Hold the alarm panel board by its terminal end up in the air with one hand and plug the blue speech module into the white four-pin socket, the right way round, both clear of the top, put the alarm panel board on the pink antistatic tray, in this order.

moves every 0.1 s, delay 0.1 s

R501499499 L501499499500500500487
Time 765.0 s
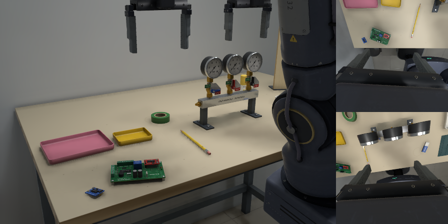C520 R558530482500600500591500541110e628472448 L498529428500600500591500541110e542467363

L501503499500497500500
L501509497500493500500
L500519495500487500500
L498528493500481500500
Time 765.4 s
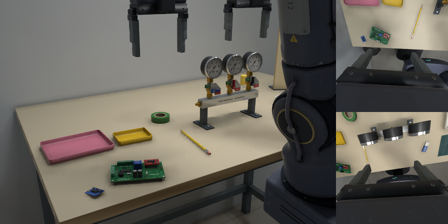C520 R557530482500600500591500541110e628472448 L497533427501600500587500550097e543467363

L497536491500475500500
L496542490500472501500
L496544489500470501500
L496544489501470501500
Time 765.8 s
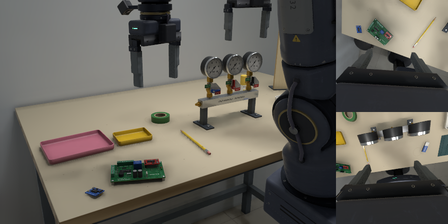C520 R557530482500600500591500541110e628472448 L495550423500600500561500579097e542467365

L496545489501469500500
L496543489500470500500
L496544489500470500500
L496543490500470501500
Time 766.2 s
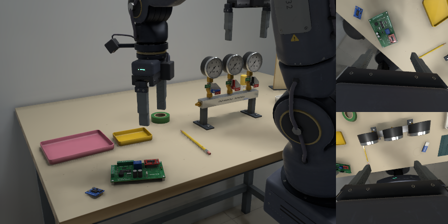C520 R557530482500600500591500541110e628472448 L493569419501600500522500598097e537468370

L497537491500474501500
L498528493500480501500
L499519495500487500500
L500512496500492500500
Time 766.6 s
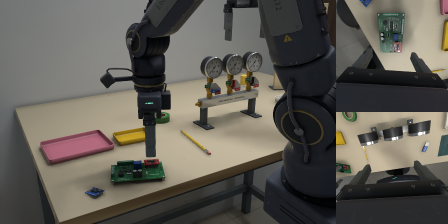C520 R557530482500600500591500541110e628472448 L492582416500600500491500600097e532469376

L501506497500495500500
hold
L501499500
hold
